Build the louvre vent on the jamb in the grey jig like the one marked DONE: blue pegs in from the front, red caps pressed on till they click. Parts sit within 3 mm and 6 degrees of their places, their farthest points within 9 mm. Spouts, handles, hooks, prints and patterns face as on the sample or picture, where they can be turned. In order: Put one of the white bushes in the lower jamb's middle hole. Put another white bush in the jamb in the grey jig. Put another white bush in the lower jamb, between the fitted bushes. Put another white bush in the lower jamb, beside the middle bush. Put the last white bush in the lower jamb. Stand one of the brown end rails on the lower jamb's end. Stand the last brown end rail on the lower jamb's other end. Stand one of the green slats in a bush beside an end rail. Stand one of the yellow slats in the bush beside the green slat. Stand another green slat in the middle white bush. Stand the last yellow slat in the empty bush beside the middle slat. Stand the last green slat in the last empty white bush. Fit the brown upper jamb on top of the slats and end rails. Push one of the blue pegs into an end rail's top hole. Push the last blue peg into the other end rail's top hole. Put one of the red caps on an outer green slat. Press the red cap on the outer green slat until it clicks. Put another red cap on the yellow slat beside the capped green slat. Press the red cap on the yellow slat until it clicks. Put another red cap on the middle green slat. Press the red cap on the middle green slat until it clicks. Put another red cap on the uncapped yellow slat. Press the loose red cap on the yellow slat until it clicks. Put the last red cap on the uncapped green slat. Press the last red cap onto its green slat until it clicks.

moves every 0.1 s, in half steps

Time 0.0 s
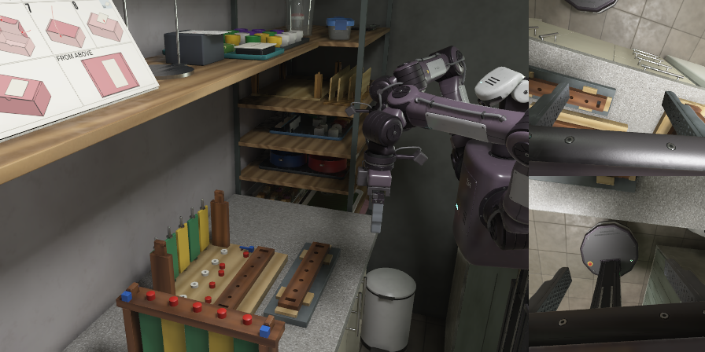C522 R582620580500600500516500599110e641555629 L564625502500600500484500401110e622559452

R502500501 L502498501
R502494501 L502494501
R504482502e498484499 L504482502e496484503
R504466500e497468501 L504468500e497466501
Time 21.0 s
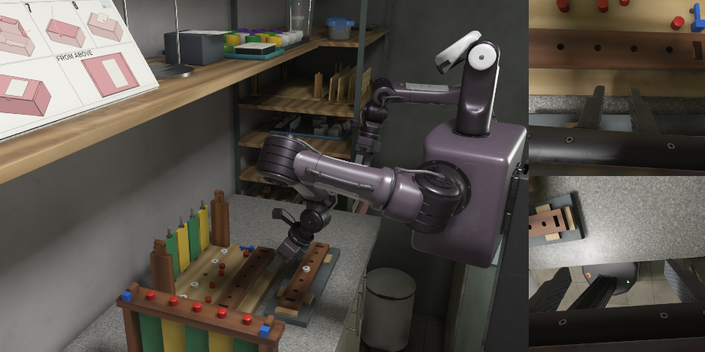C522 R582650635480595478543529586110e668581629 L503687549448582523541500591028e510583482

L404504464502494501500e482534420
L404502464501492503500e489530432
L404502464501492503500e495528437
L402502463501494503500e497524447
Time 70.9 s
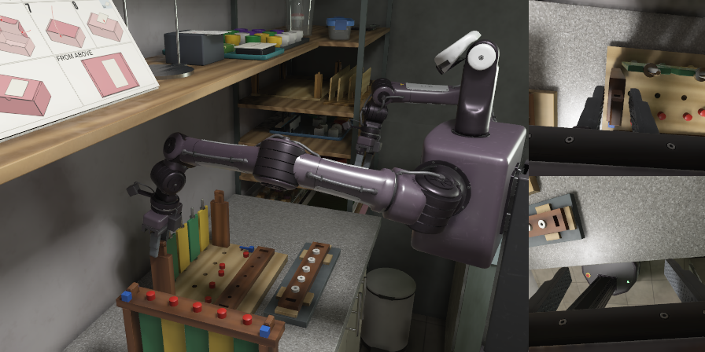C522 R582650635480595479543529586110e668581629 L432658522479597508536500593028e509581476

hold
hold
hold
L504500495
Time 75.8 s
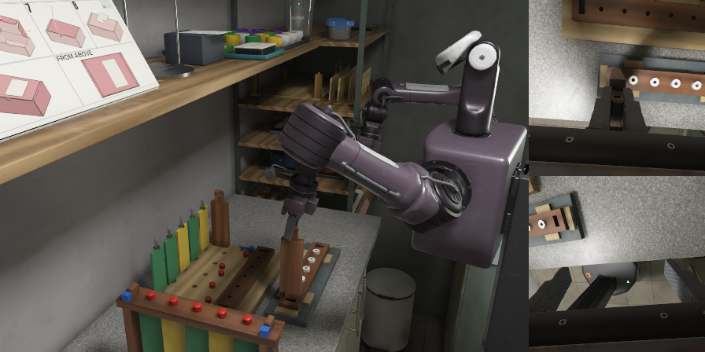C522 R582650635480595478543529586110e668581629 L516647522478597508536500593012e521558447

L503516499
L501518498
L501514498
L502508496
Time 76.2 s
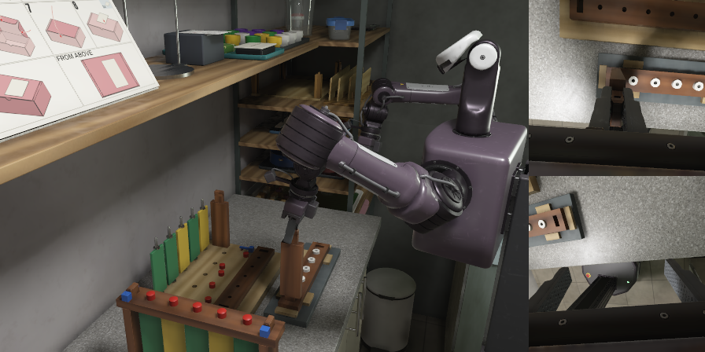C522 R582650635479595478543529586110e668580629 L516650523478597507535501594012e520558448

hold
hold
L500516496
L500524496
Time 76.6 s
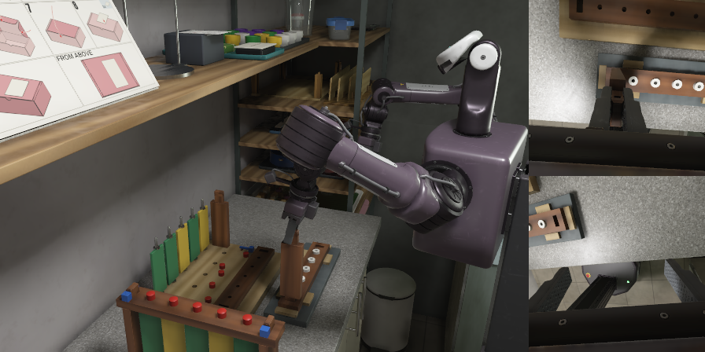C522 R582650635479595478543529586110e667580629 L516650523478597508536501593012e520559448

L500530496
L500536496
L501538494
L501536494
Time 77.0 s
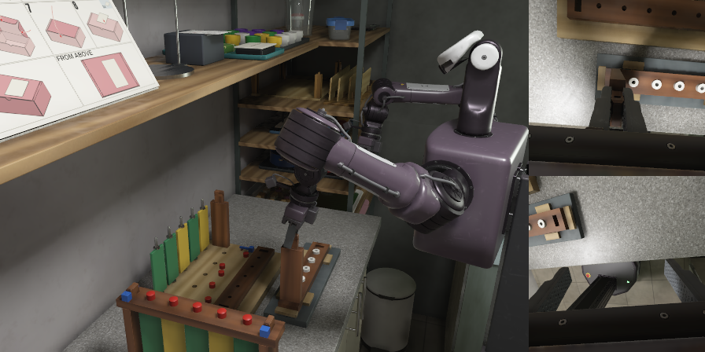C522 R582650635479595478543529586110e667580629 L516654523477597508535501594012e519560449

L501522494
L503510495
L503502495
L503496495501500498516e504494497
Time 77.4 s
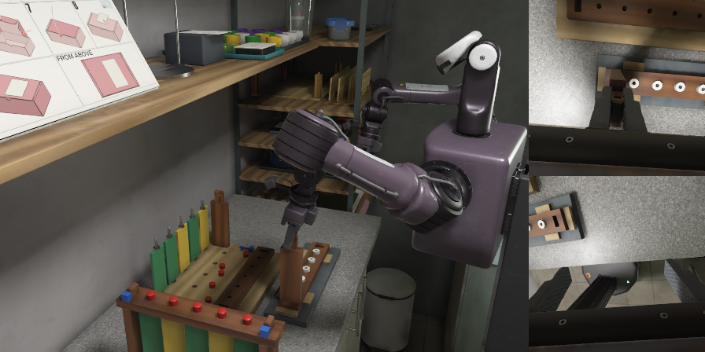C522 R582650635480595478543529585110e667580629 L515654523478597508535501594012e519561449

L503494495
hold
hold
hold
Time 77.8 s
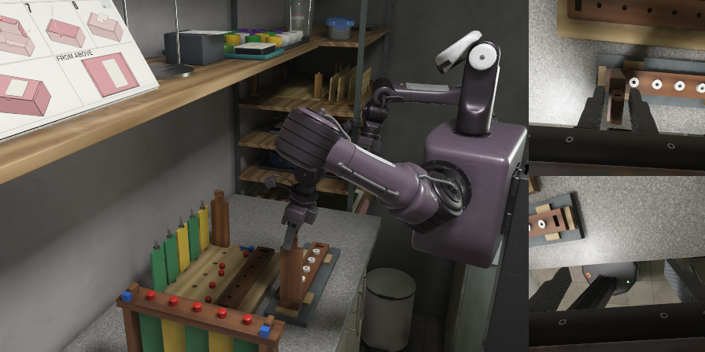C522 R582650635479595478543529586110e668581629 L516653523478597508535500594028e519560449

hold
hold
L491496500
L479492506
